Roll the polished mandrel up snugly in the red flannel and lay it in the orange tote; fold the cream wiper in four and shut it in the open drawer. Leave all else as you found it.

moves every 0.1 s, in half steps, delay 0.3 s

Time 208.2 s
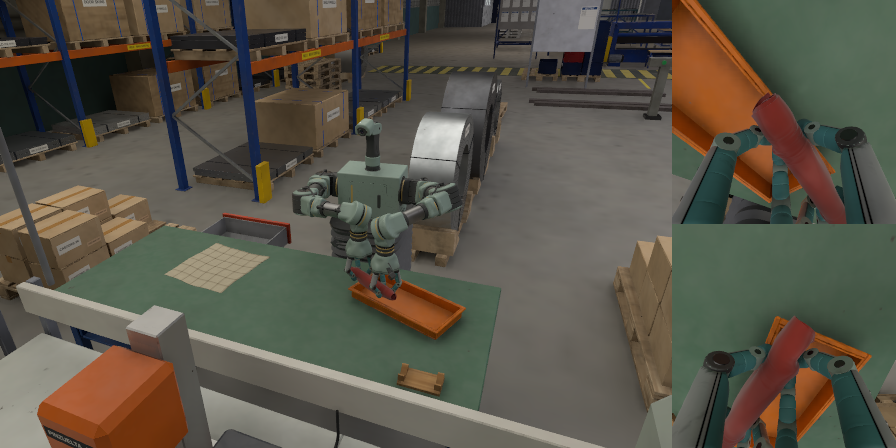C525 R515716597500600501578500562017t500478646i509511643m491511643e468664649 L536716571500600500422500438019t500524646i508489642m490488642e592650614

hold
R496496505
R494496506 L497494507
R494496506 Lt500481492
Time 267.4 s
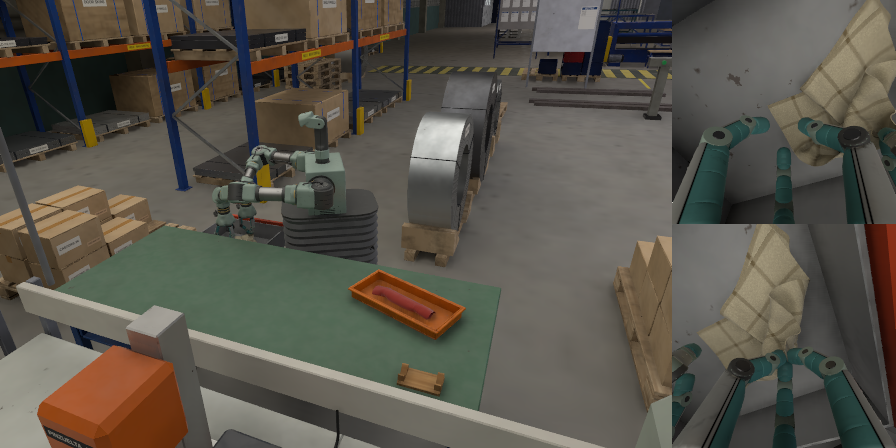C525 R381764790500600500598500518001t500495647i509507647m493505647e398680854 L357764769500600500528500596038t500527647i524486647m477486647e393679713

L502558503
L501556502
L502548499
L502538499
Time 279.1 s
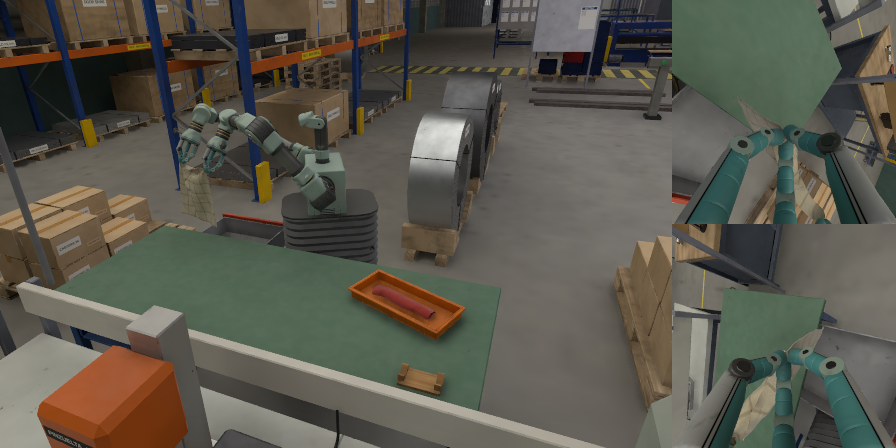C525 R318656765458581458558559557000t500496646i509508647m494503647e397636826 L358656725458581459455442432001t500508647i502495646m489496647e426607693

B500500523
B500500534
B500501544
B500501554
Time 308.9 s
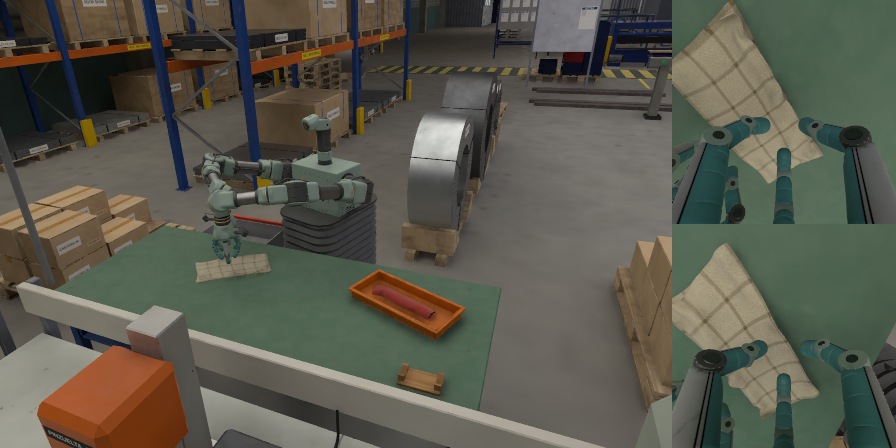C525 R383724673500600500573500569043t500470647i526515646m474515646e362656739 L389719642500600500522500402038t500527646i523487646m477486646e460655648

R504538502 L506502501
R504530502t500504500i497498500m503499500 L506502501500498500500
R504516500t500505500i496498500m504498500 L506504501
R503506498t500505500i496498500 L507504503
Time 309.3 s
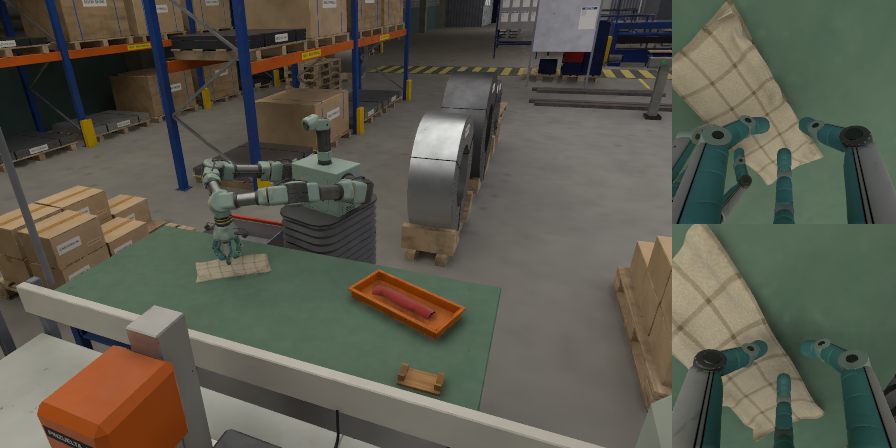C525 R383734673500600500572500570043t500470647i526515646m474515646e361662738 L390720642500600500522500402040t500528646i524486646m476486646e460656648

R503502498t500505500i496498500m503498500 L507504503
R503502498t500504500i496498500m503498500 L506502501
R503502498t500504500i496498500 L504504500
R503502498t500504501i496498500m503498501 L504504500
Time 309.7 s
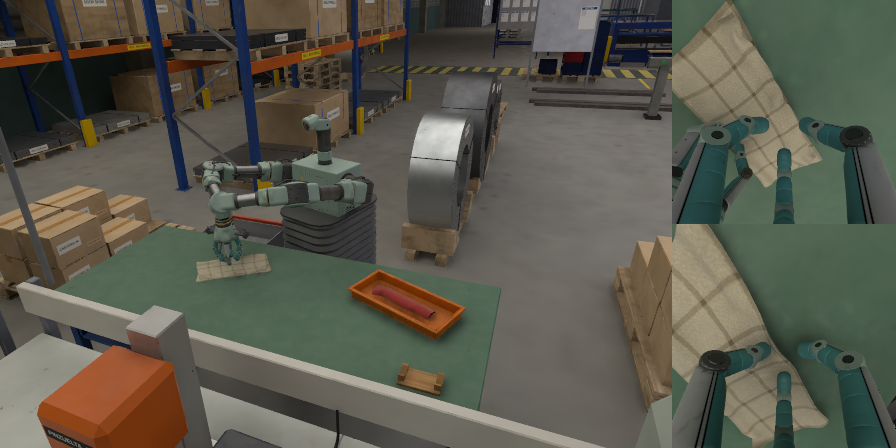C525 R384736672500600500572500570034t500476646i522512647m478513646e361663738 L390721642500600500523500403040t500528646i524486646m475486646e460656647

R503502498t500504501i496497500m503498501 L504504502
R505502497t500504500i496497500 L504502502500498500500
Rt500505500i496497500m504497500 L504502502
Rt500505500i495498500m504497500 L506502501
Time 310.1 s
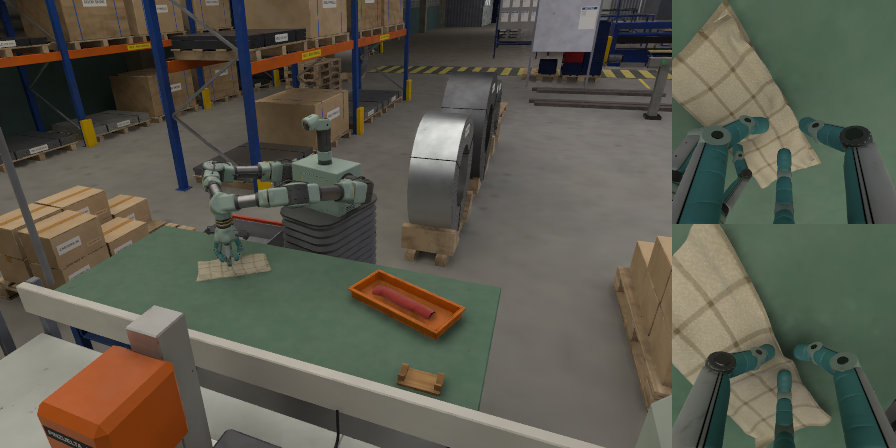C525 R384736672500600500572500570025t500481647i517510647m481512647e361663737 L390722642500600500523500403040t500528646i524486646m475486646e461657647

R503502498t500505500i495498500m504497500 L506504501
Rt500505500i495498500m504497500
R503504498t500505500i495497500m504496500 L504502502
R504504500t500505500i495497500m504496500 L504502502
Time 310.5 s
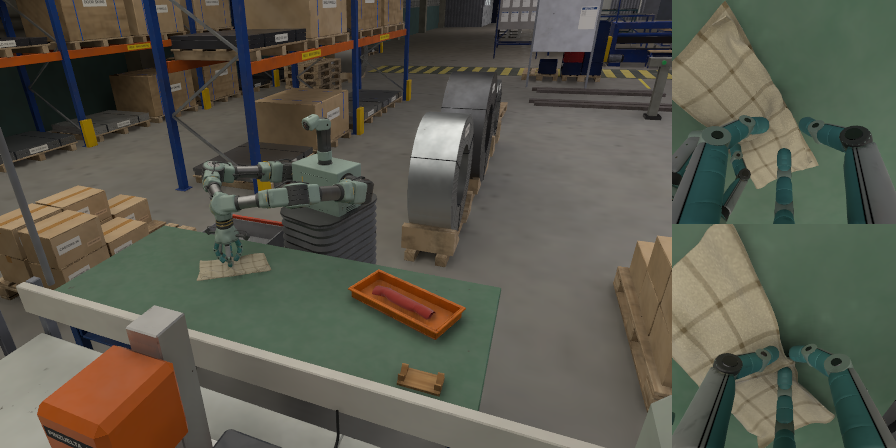C525 R384735671500600500572500570015t500486647i512507647m485510647e361663737 L391723642500600500524500403040t500528646i524486646m475486646e461657647

R504504500t500506500i494496499m505496500 L506502501
R503504498t500506499i492496498 L504502500
Rt500502499i496498498 L504502500500498500500
Rt500512494i482490490m514491492 L503502501
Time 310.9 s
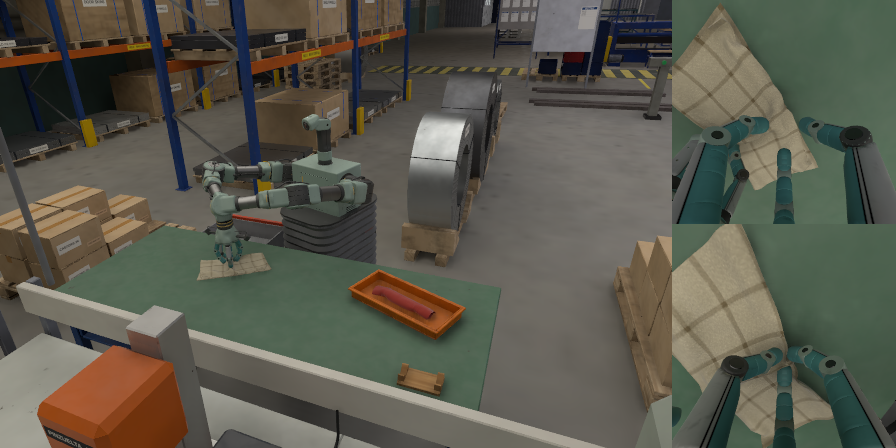C525 R384735671500600500572500570008t500490648i511506649m488508647e362663736 L391723642500600500524500403040t500528646i524486646m475486646e461658646

Rt500522487i471484479m525484482 L504502502
Rt500528481i464480469m532481472 L504502502
hold
L504502502
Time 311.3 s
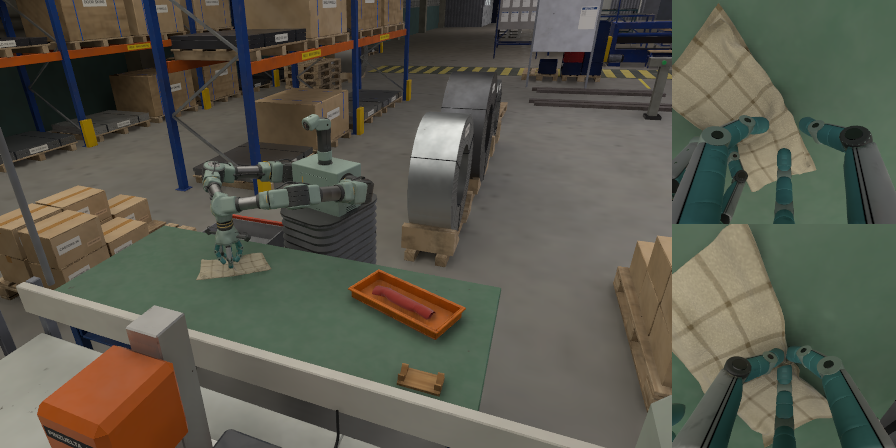C525 R384735670500600500572500570004t500493647i510505648m490507647e362663736 L391724642500600500525500403040t500528646i524486646m475486646e461658646

R502502503493500500500m530480474 L503504505
R503500505486500497500 L502506511
R503498508475500494500 L500506514
R501496509469500491500 L497506518
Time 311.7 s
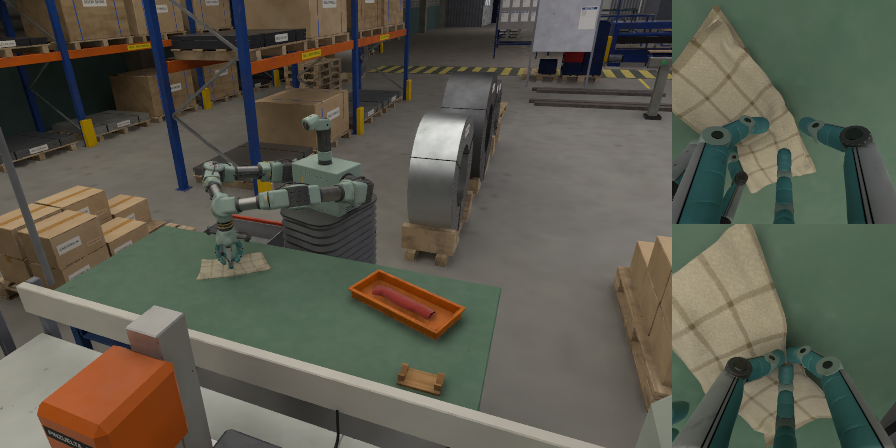C525 R384735670500600499572501570002t500494646i509504648m492508646e361663736 L391725643500600500525500403040t500528646i524486646m475486646e461658646

R500496507466498491500 L499506517
R502496506468500490500 L500506514
R502496503477500493500
L502500503
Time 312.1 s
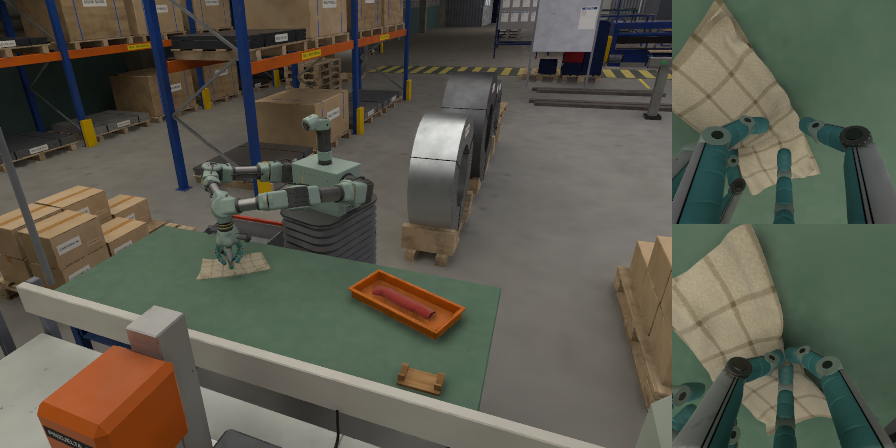C525 R384735671504598481572510569001t500494646i509504648m492507646e356667746 L390727645500600500525500403040t500528646i524486646m475486646e461659646

hold
hold
hold
hold
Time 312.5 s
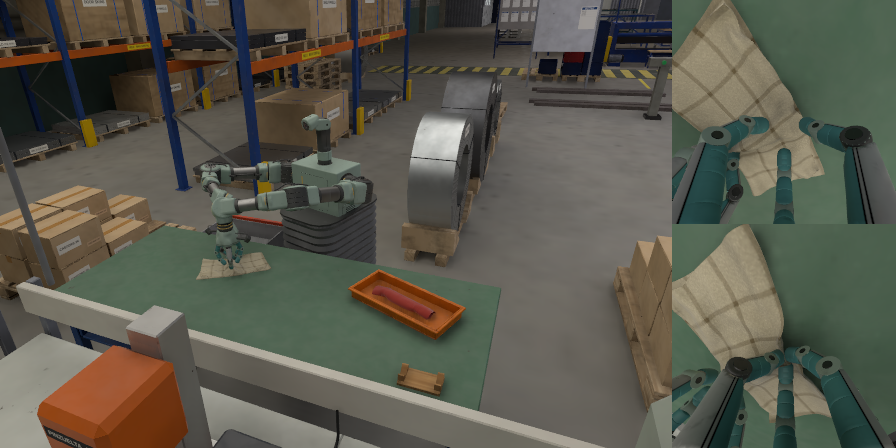C525 R384735671507596471572515568001t500494646i509504648m493507646e354670752 L390727646500600500525500403040t500528646i524486646m475486646e460660647

hold
L506496501
hold
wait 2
L500512504498504501500
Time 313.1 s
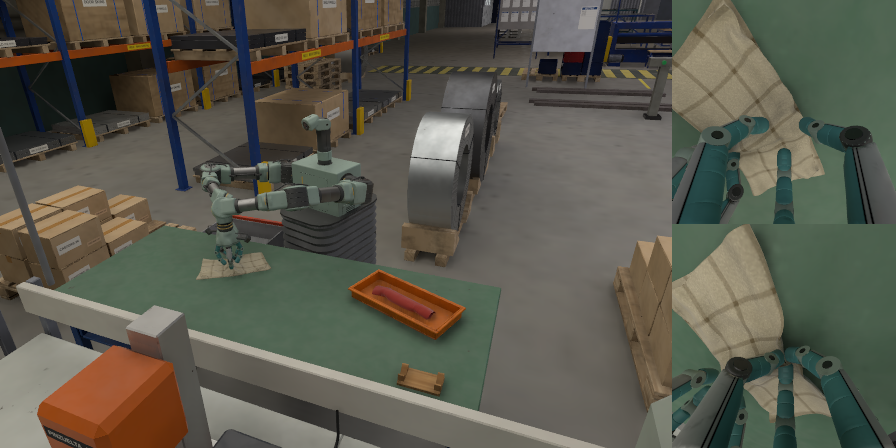C525 R384735671507596472572515568001t500494646i509504648m492507646e354670752 L390727646500600500525500403040t500528646i524486646m475486646e460659646

L496524509498506501500
L496536512
L498534508500504500500
R503498501498500501500 L500532504
L504524502t500496500i497502500m503501500
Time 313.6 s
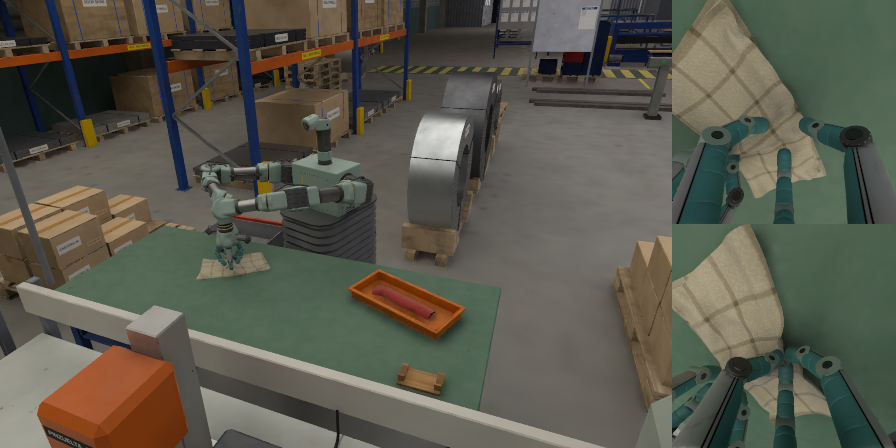C525 R384735671507596472572515568001t500494646i509504648m492507646e354670752 L389730647500600500523499403040t500528646i524486646m475486646e459662647

R504498502497500499500 L504514502i496502500m504502500
L504504502t500496500i496502500
L502502503t500496500i496502500m504502500
L503502505t500496500i496502500m504502500
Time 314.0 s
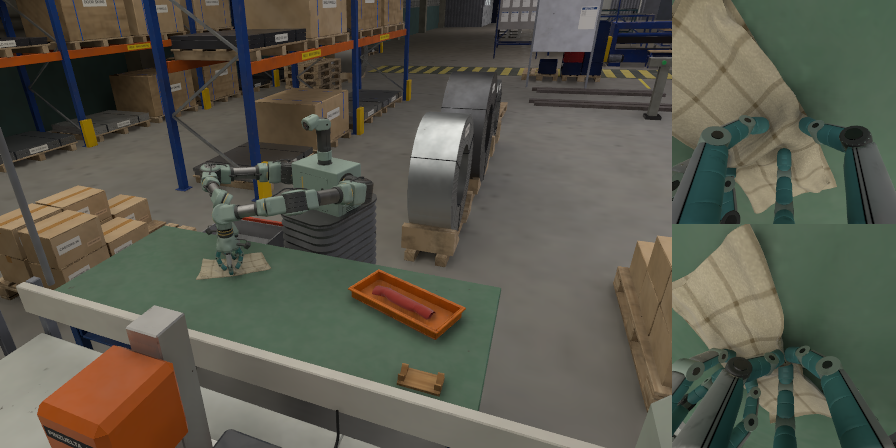C525 R384735671507595471572515568001t500494646i509504648m493507646e354671753 L389736648500600500521499402037t500526646i523487646m477487646e459665647

R502498499498500501500 Lt500496500i496502500
L503502505t500496500i497502500m503502500
R503498501497500499500 Lt500496501i497502501m503502501
L503502505i497502501m503502501
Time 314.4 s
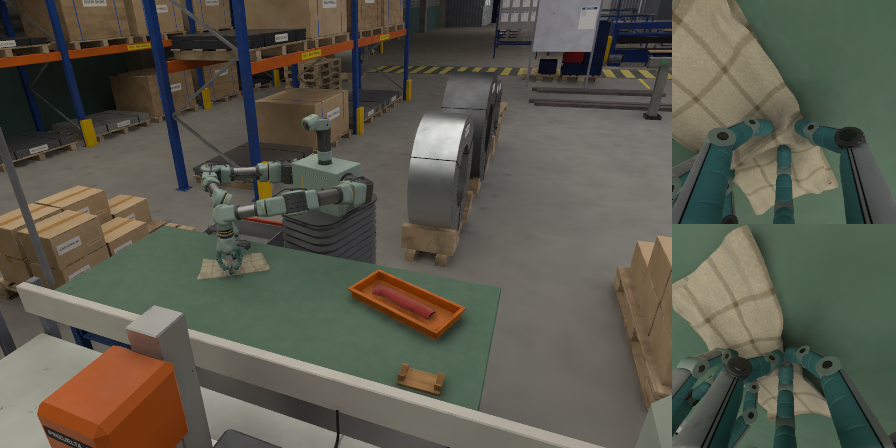C525 R384735671508595470572515567001t500494646i509504648m492507646e354671753 L389736648500600499521499402027t500521646i518489646m481489646e458665647

L503502505t500496500i496502500m504502500
Lt500495500i495503500m505503500
R502498499497500499500 L503504505t500495500i495503500m505503500
L503502505t500496500m505503500
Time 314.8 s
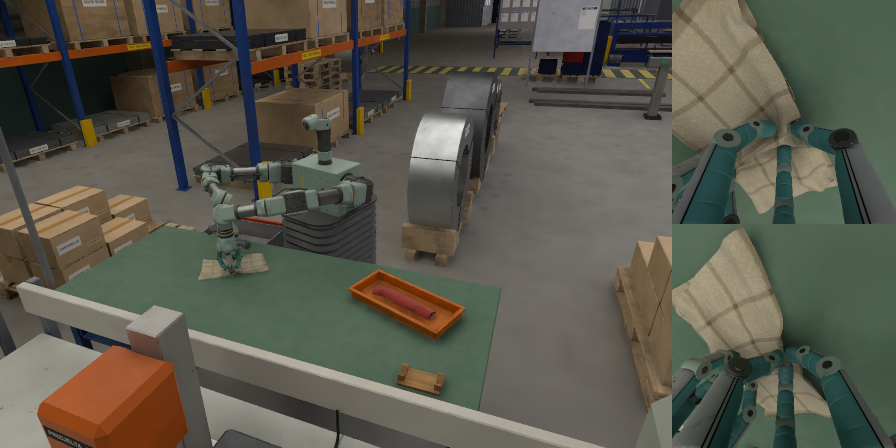C525 R384735671508595469572516567001t500494646i509504648m492507646e353671754 L389736649500600499521499402019t500517647i515491647m484491647e458665647

L504504507t500495500i495503500m505503500
L504504507t500495499i494503499m506503499
R503498501498500501500 Lt500499499m502500499
L503506505t500489494i485508491m515507491
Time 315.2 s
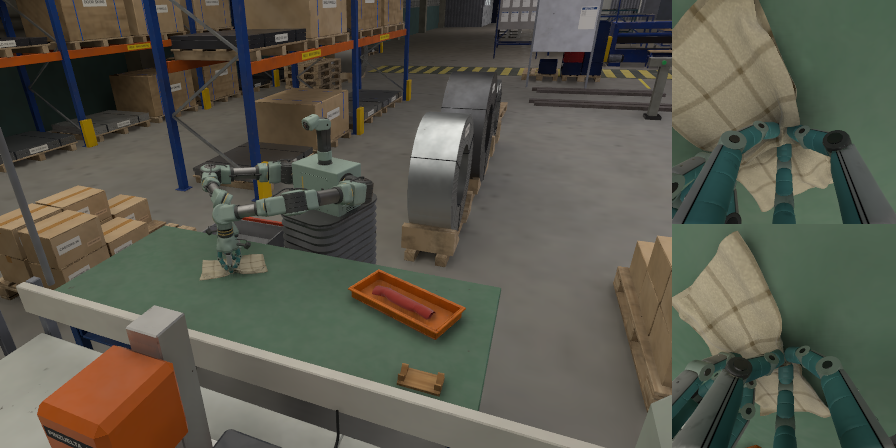C525 R384735671508594468572517567001t500494646i509504648m493507646e353672754 L388735649500600499521499402011t500512647i512493647m488494647e458664647

R503498501497500499500 L503506505t500479488i474515481m527514481
Lt500472482i467519471m535518471
Lm534518472
hold
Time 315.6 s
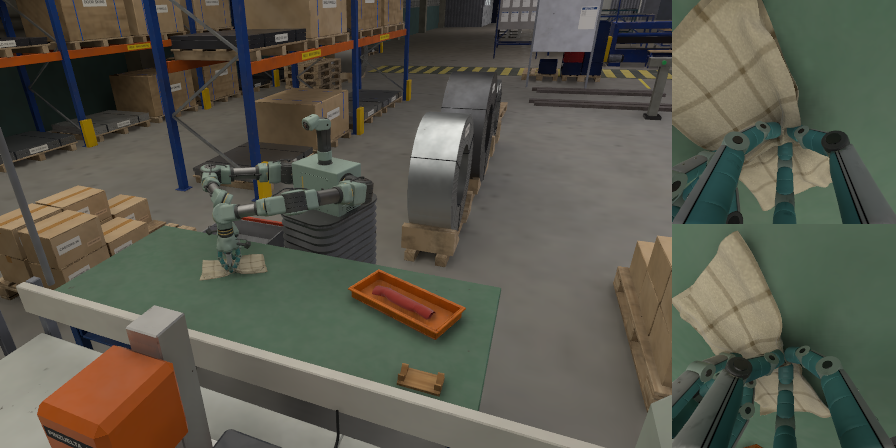C525 R384735671508594467572517567001t500494646i509504648m493507646e353672755 L388736650500600499521499402007t500511646i509495647m488495647e458664647

R503498501497500499500 Li469519473
L505502504
R501496502 L505496504
R503494501 L505490504
R503484501 L504478502
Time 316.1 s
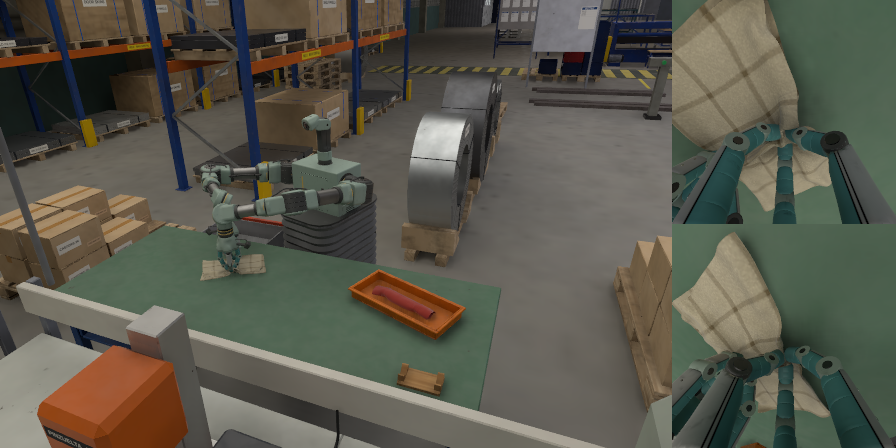C525 R384735671509594466572518567001t500494646i509504648m493507646e353673756 L388736650500600499521499402005t500510646i509494646m489495647e458664647

R504474500 L504468500m533517473
R503466501 L504462500
R503466501 L504462500
R503476501 L504474502
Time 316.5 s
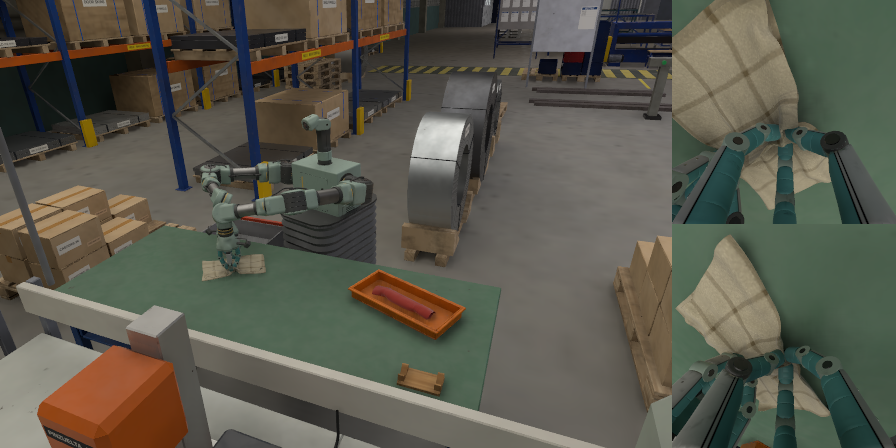C525 R384733671509593465573518567001t500494646i509504648m493507646e353672756 L388734650500600500521500402005t500510646i508494647m490496646e458663648

hold
hold
L503496501
hold
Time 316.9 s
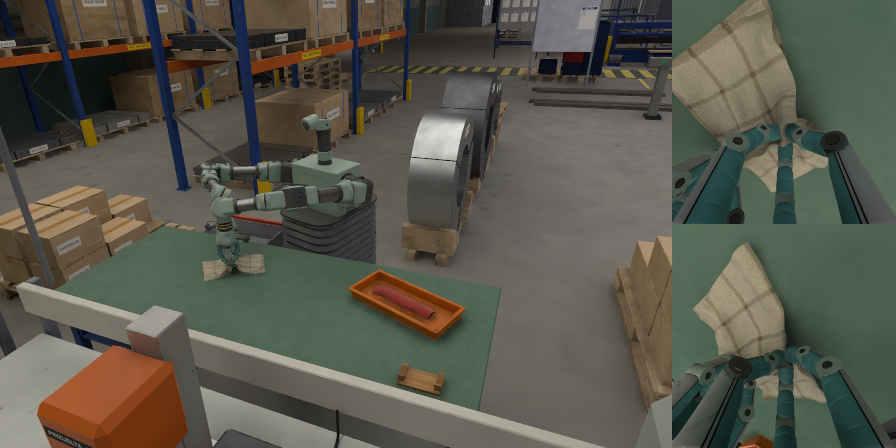C525 R384728671509593465573518566001t500494646i509504648m493507646e353669756 L388728650500600500521500402005t500510646i508494647m490496646e459660648

hold
hold
hold
R504496500
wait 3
R501474502500500504500e504478495 L501474502503500505500
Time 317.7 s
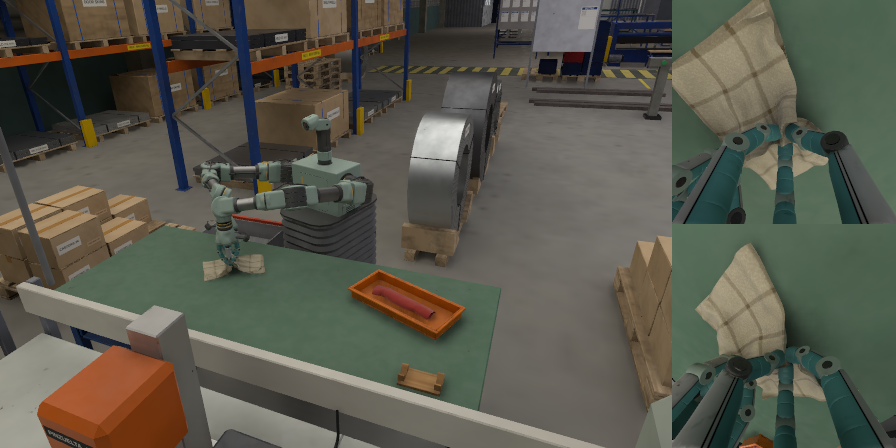C525 R384728671509593465573518567001t500494646i509504648m493507646e353669756 L388728650500600500521500402005t500510646i508494647m490496646e459660648

R498448504504500510500 L499448503504500510500
R495424503506500513500 L497424502506502513500
R492414505507500515500 L496416505504500514500
R484412508503500517500 L485412507503500517500
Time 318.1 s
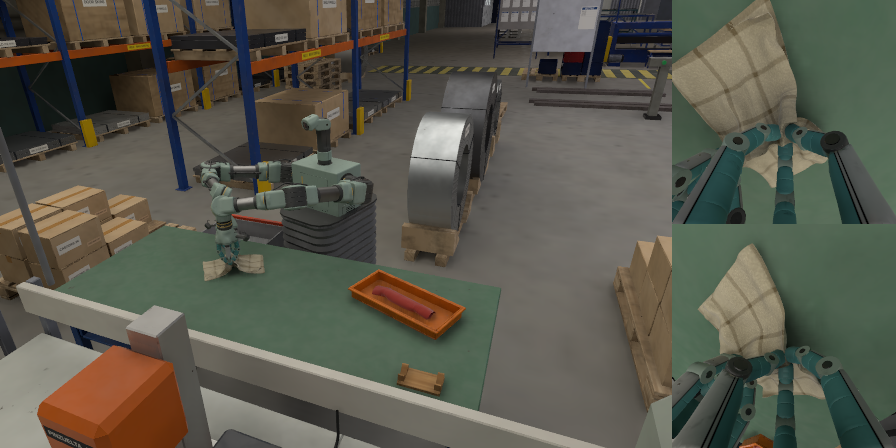C525 R384725671507594466572519567001t500494646i509504648m493507646e354665756 L388725650498600501521501402005t500510646i508494647m490496646e460658648

R471418511503496519500 L475418513503496519500
R459430517499492522500 L464430518501492523500
R448442519497488525500 L457444522497488525500
R440454521494486528500 L451454527495486527500
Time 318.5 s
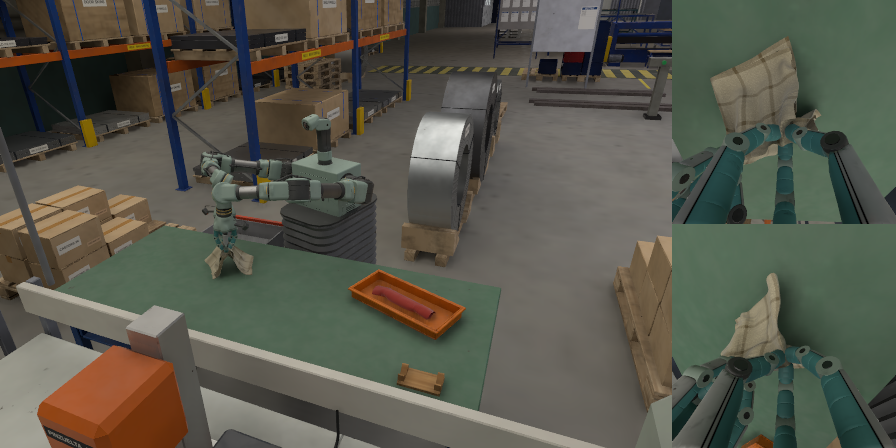C525 R380710672497595468569525568001t500494646i509504648m493507646e356654756 L385710652488599503521506402005t500510646i508494647m490496646e463651648

R437458523494486528500 L447460529494486528500
R435462524494486528500 L446462527494486528500
R438464522495488527500 L449464525493488526500
R450470518495490522500 L461470520495490522500
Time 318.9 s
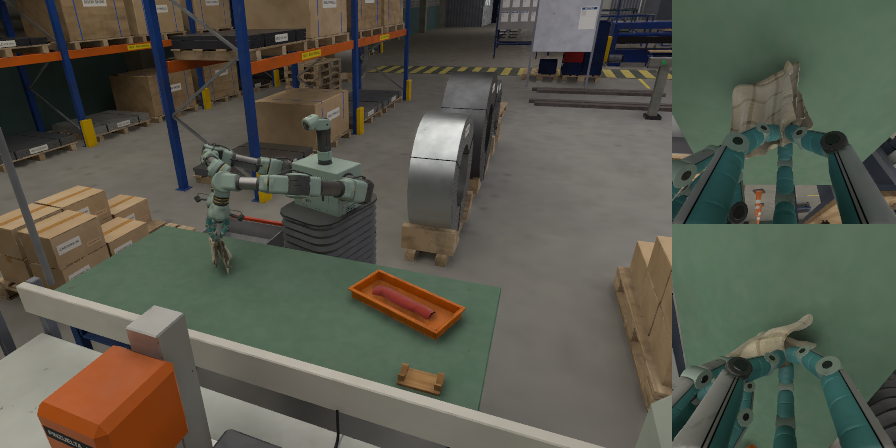C525 R369701675485592465559537572001t500494646i509504648m493507646e356649763 L375701656472596499528507404005t500510646i508494647m490496646e462648650

R464476514496492517500 L470476516496492517500
R481486507 L485486510499494510500
R492492503499498506500 L495492503
hold
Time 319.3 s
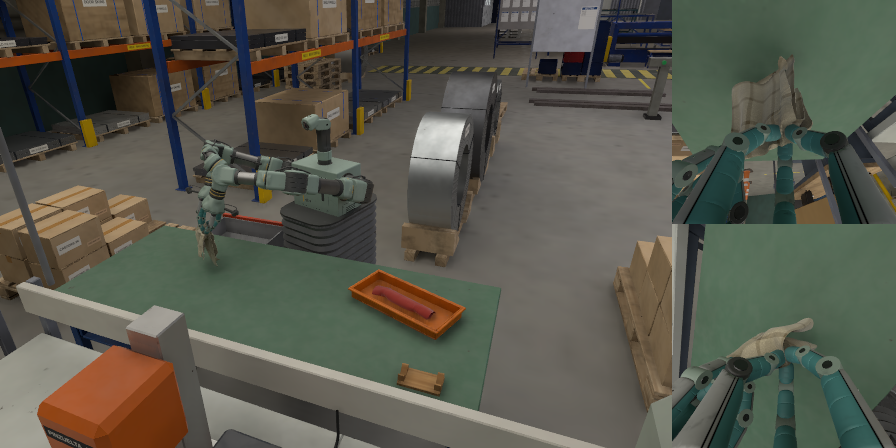C525 R359695679475588460548547574001t500494646i509504648m493507646e356647770 L366695659460591493533508406005t500509646i508494647m490496646e460646653

hold
hold
hold
hold
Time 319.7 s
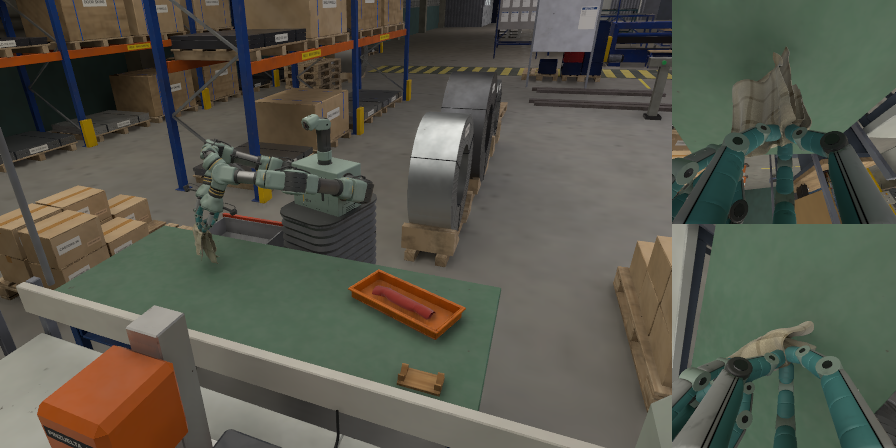C525 R357695679474588460546548574001t500494646i509504648m493507646e356647771 L365695660458590493534508406005t500509646i508494647m490496646e459646653

hold
hold
hold
hold
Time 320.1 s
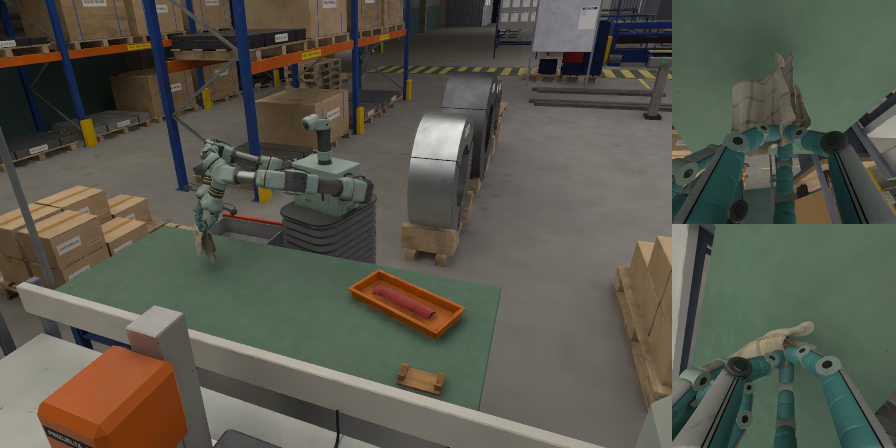C525 R357695679474588460546548574001t500494646i509504648m493507646e356647771 L365695660458590493534508406005t500509646i508494647m490496646e459646653

hold
hold
hold
hold
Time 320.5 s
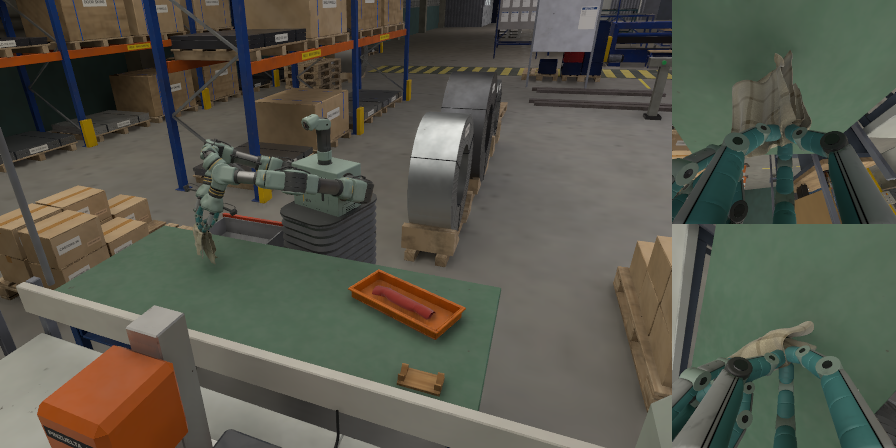C525 R357695679474588460546548574001t500494646i509504648m493507646e356647771 L365695660458590493534508406005t500509646i508494647m490496646e459646653

hold
hold
hold
hold
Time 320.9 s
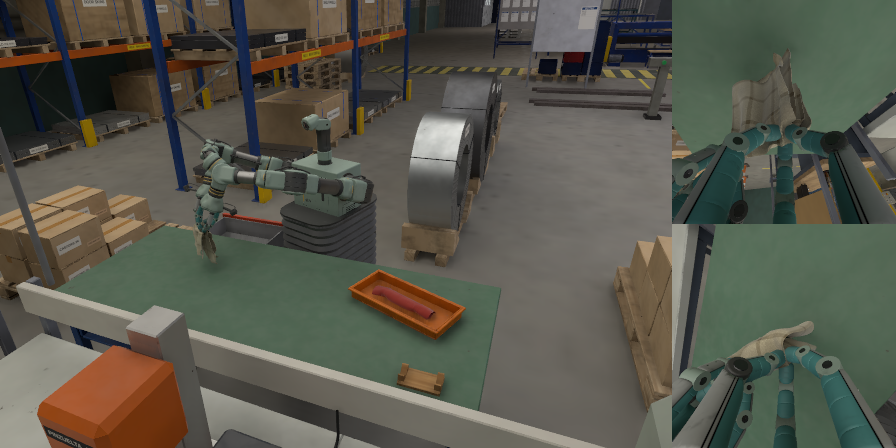C525 R357695679474588460546548574001t500494646i509504648m493507646e356647771 L365695660458590493534508406005t500509646i508494647m490496646e460646653

hold
B500500498
B500500491
B500499480
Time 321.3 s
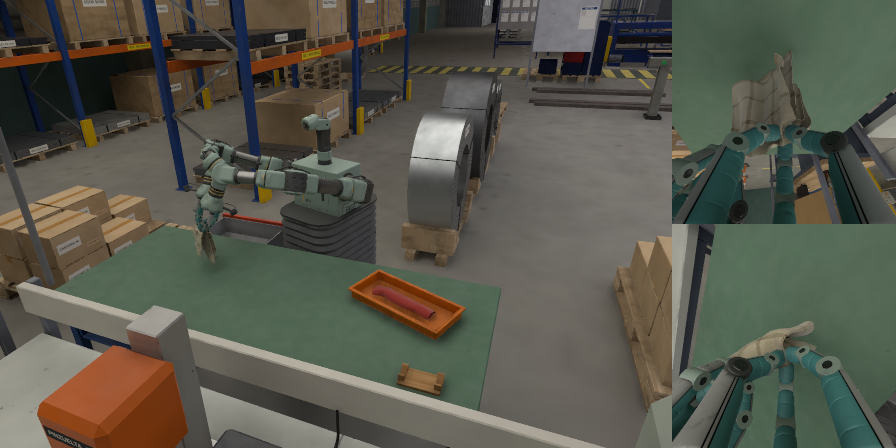C525 R357695679474588460546548574001t500494646i509504648m493507646e356647771 L365695660458590493534508406005t500509646i508494647m490496646e460646653

B500499468
R502496503 B499499457
B499499447
L506496501498500501500 B499498439
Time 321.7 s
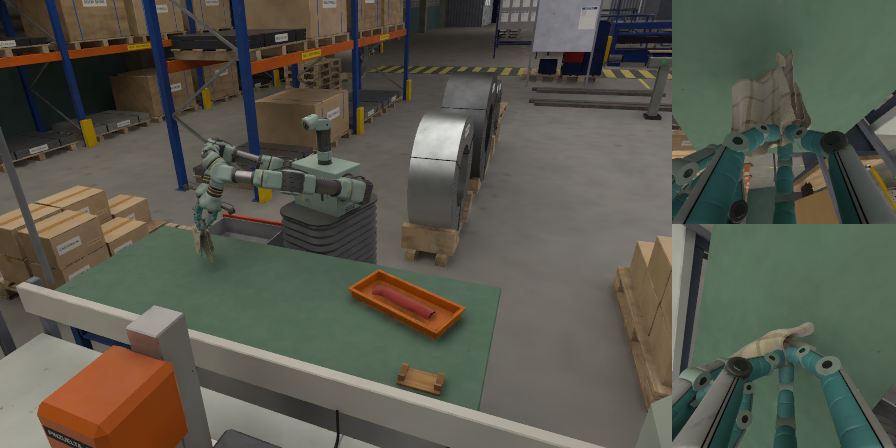C525 R353695686471588461550548572001t500494646i509504648m493507646e357647778 L360695666458590495529508405005t500509646i508494647m490496646e454646655

B499498432
B499498427
B499498423
B499498421
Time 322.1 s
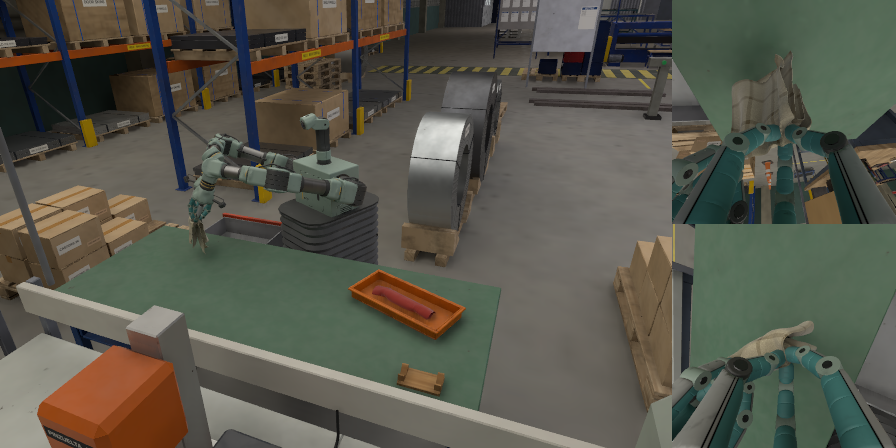C525 R344695712465588467562548562001t500494646i509504648m493507646e364647802 L347695692457590502512508401005t500509646i508494647m490496646e438646664

B499498420
B499498422
B499498425
B499498430
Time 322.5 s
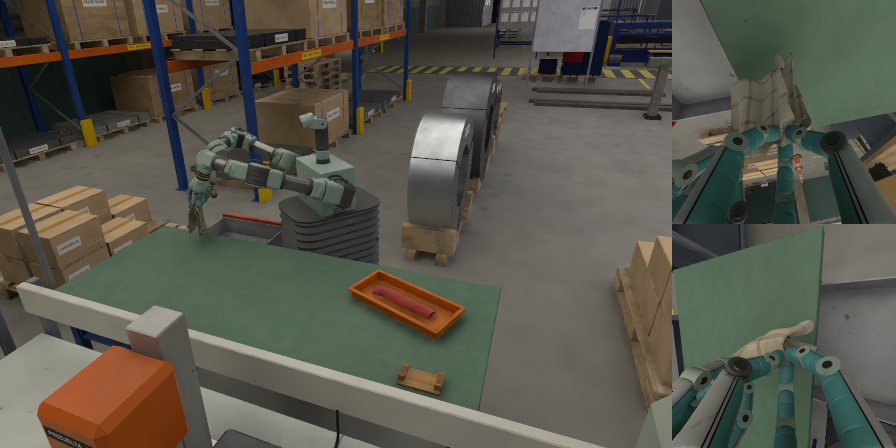C525 R339695748458588476575548546001t500494646i509504648m493507646e379647831 L337695727459590512489508401004t500509646i508493647m490496646e419646679

B499498437
B499499445
B499499454
B499499464
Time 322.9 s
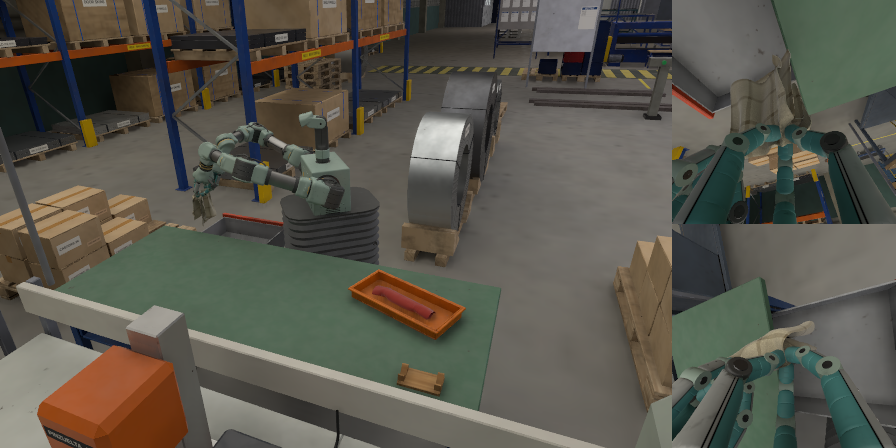C525 R341695781454588485583548529001t500494646i509504648m493507646e398647853 L335695761462590520468508406004t500509646i508493646m490496646e405646696

B500499475
B500500487
hold
hold
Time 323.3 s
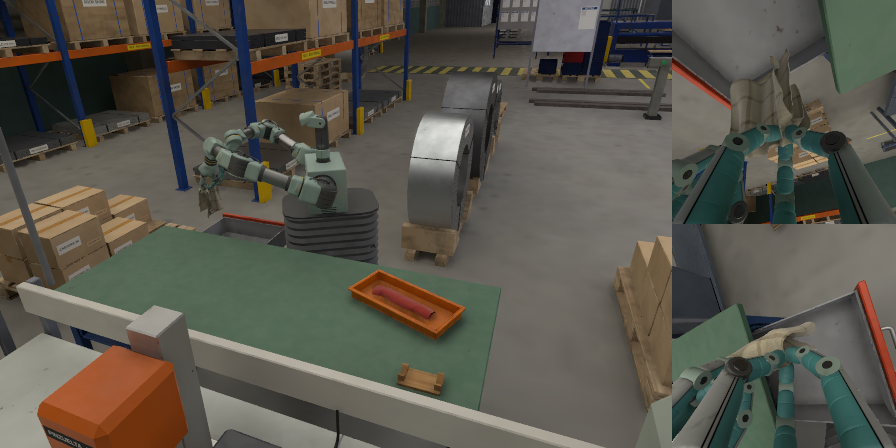C525 R346695798453588490585548519001t500494646i509504648m493507646e410647863 L337695779465590524458508410004t500509646i508493646m490496646e399646707

hold
hold
hold
hold
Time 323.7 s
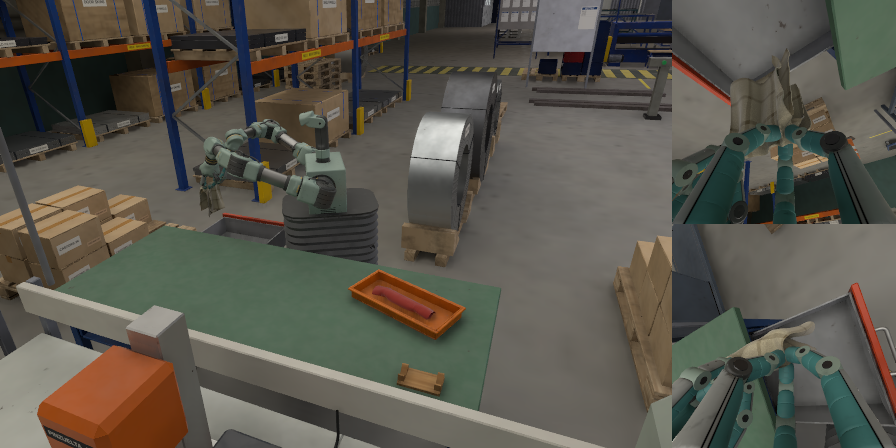C525 R346695798453588491586548519001t500494646i509504648m493507646e410647863 L337695779465590525457508410004t500509646i508493646m490496646e399646707

hold
hold
hold
hold
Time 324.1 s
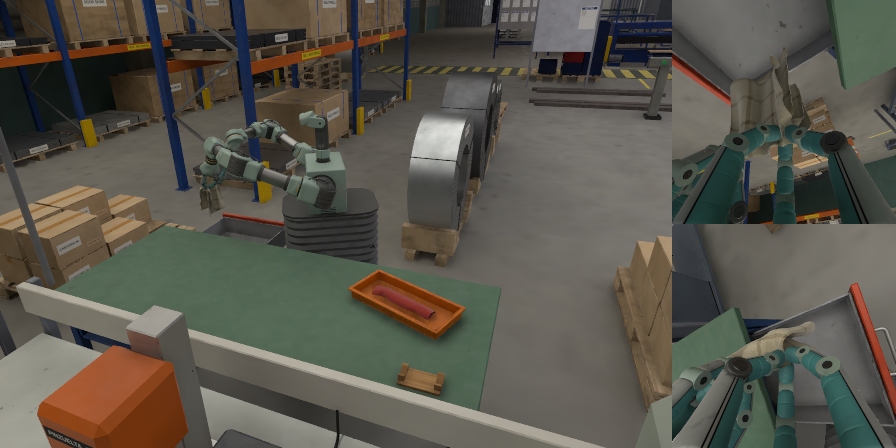C525 R346695799453588491586548519001t500494646i509504648m493507646e411647863 L337695779465590525457508410004t500509646i508493646m490496646e399646707

R503500498 L503502498
R503520498499500498500 L503522498499500498500
R502548496498500497500 L504548495498500497500
R501580494497502492500 L503578493498502494500
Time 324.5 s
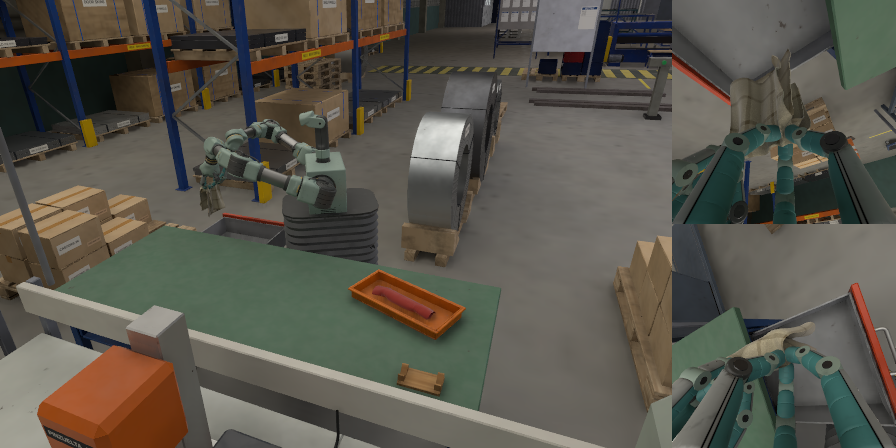C525 R346695798453588491586548519001t500494646i509504648m493507646e411647863 L337695779465590525457508410004t500509646i508493646m490496646e399646707

R503604493497502492500 L502600492497502492500
R500616493496502490500 L500616493496502490500
R500620496496502493500 L498620494497502492500
R491614501499502498500 L491614501500502500500
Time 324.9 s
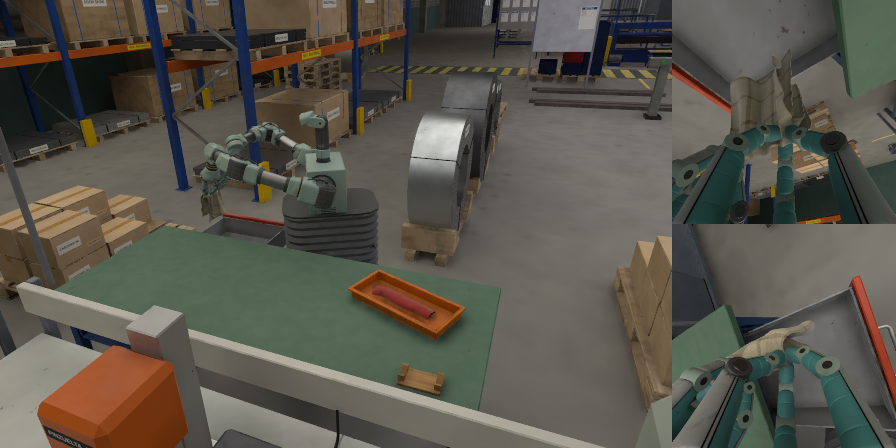C525 R346707798456589490587545518001t500494646i509504648m493507646e408654864 L337707779468592524457508410004t500509646i508493646m490496646e396653706

R483606506502500506500 L483606506503500508500
R478598509505500511500e484556493 L478598509505500511500
R482596509507500512500e485552491 L483596506506500510500
R505598497506502501500e481548481 L507598496506502501500
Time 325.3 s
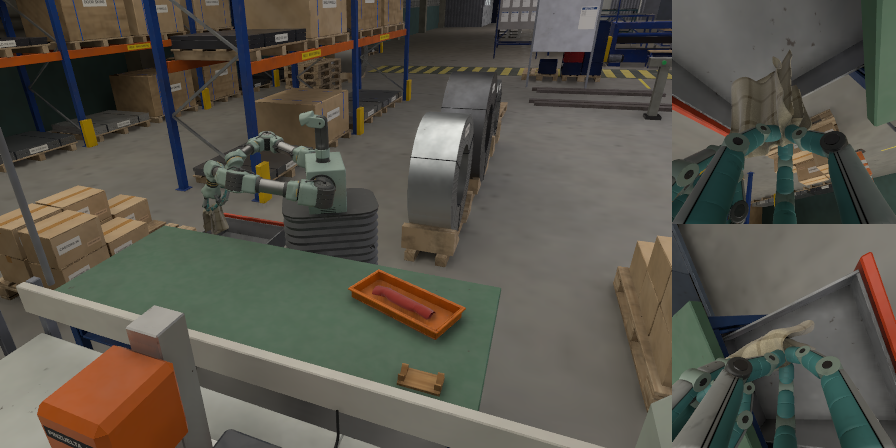C525 R344729798457590489588544516001t500494646i509504648m493507646e405666864 L335729779470592523456508411004t500509646i508493646m490496646e393666707

R536598482504502491500 L536600482504504491500
R570582465502504485500 L570584465503504486500
R593562456503504486500 L592562454504504488500
R599550451505504490500 L601550450505504490500
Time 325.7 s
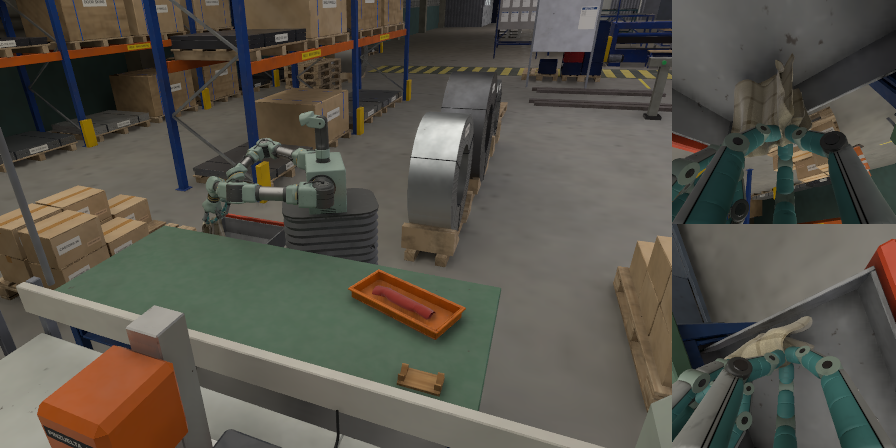C525 R344748798456589492588545517001t500494646i509504648m493507646e402675862 L335748779469591526455510411004t500509646i508493646m490496646e392679706

R596550454507504493500 L598550453506504491500
R588554459507502496500 L586554460507504493500
R578558463507502496500 L576558464506502494500e511540446
R570558468505502497500 L570558468505502497500e512540455
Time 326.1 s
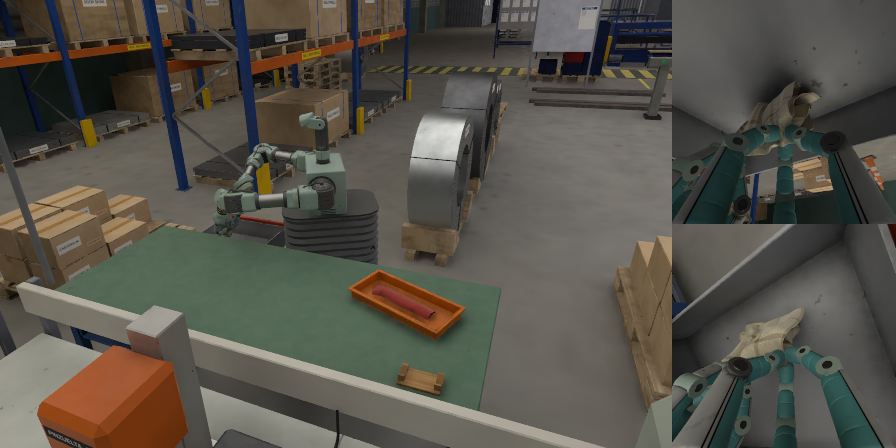C525 R360759790462592496591538516001t500494646i509504648m493507646e398680857 L352759771475592530454516413004t500509646i508493646m490496646e393685691

R560554472503502498500 L562554470503502498500e511534462
R555554475503502498500 L557554474503502498500
R549548476 L549548476
R541536479 L542536481
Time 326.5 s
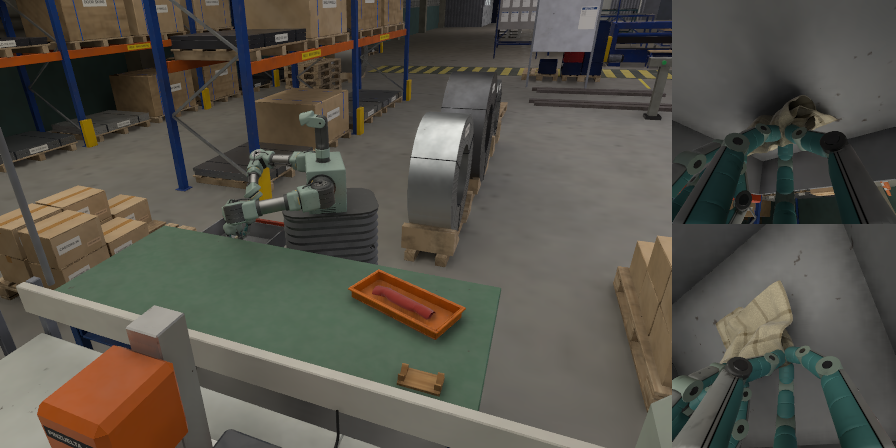C525 R373770785464593499592536516001t500494646i509504648m493507646e394687849 L365770766478592533453520414004t500509646i508493646m490496646e395691682

R534524483 L534524483
R522510491 L522510491
hold
hold
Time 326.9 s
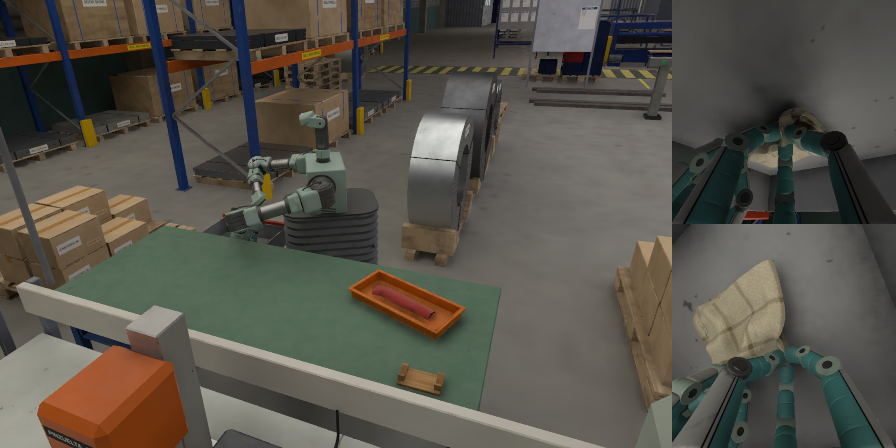C525 R381777781464593501592535516001t500494646i509504648m493507646e392694844 L372777762479592534453521414004t500509646i508493646m490496646e396697678

hold
L502498499
L502498499
R500498500
L500500500
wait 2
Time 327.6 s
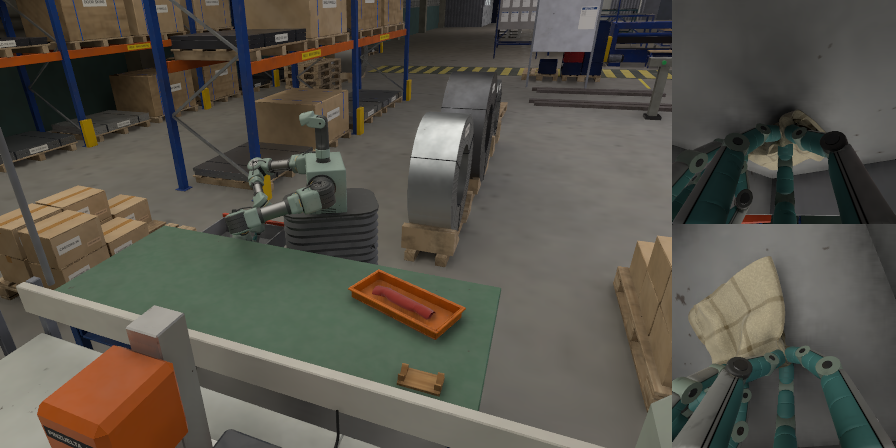C525 R382778781465593500592535516001t500494646i509504648m493507646e392694843 L373778761479592534453521414004t500509646i508493646m490496646e397698677

hold
Rt500525483m527481475 Lt500475484
Rt500516489i475487480m519485484 Lt500484489i478515482m524512482
Rt500498497i494498493m502495496 Lt500500497i497504494m506502494
Rt500485500i509507498m489503500 Lt500512501i510496500m492494500
Rt500483501i511508499m486505501 Lt500514501i513494500m490492501
Rt500483502i513509502m485507503 Lt500514502i514493502m488491502
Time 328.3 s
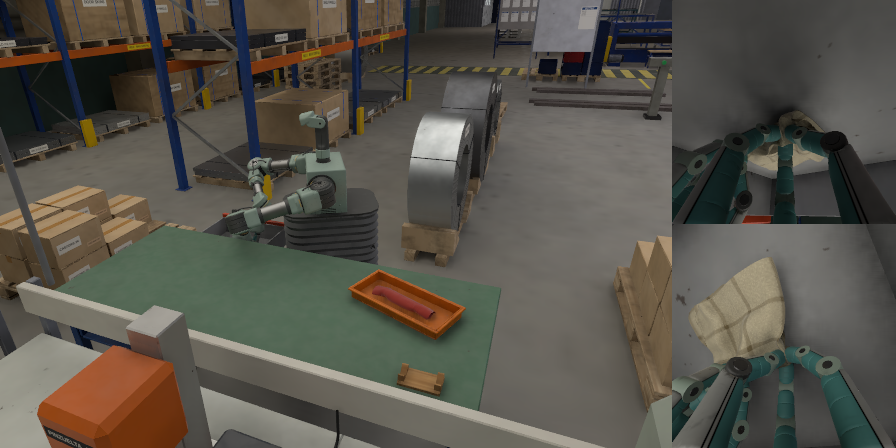C525 R382778781465593500592535516002t500493646i510504647m493507645e392694843 L373778762479592534453521414005t500510645i508494646m489496646e397698678

R503498501t500493501i507504502m493504502 Lt500506501i507497501m494495501
Rt500499500i502501501m498501501 Lt500501500i502499500m498499500
Ri499499500m501499500 Lm501500500
Rt500505498i494497497m506497497 L501496497t500495498i494503498m506503498
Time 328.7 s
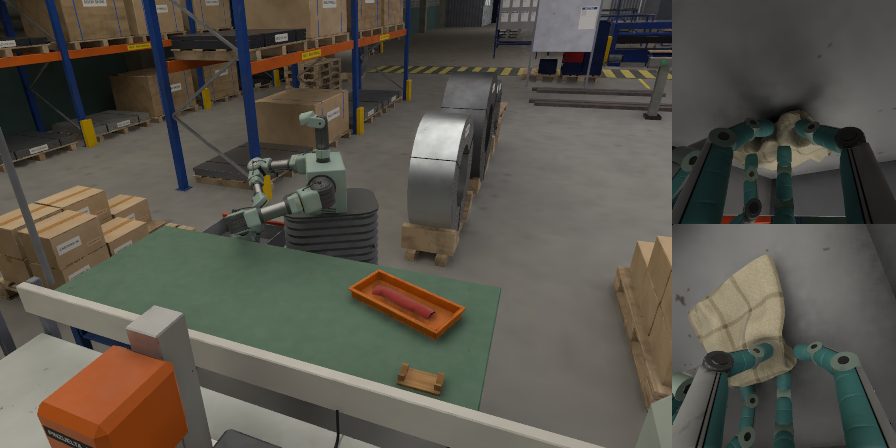C525 R382778781465594501592535516033t500475647i521512647m479512647e392694843 L373778762479592534453521414033t500525647i521488646m479488646e397698678

Rt500507497i490495496m509495496 Lt500492497i490506496m510506496
Rt500506498i493496497m507496497 Lt500491497i488507495m512507495
R502496499t500502500i497498499m503498499 L502496496i493504497m508505497
R502494499i501500501m500500501 L501494494t500498500i498501500m502501500
